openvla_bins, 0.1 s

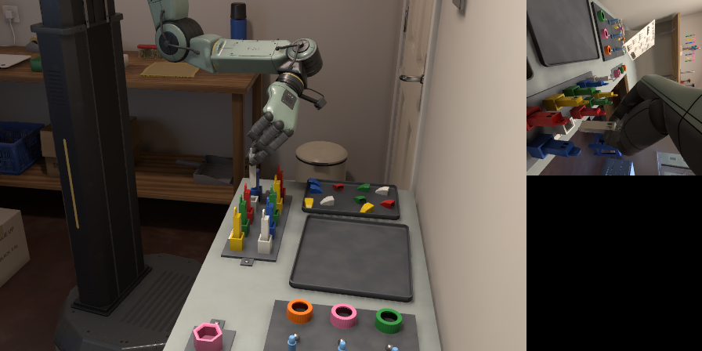R -20 -43 1224, -64 74 21, 12 36 -92, 3, tips 20 41 148, 22 72 150, 8 54 75, -13 51 67. Base. Camera 617, 1 -91 -42

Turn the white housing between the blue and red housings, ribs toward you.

128 133 130 127 144 135 0 128 128 128 128 128 128 128 128 128 128 128 128 128 128 128
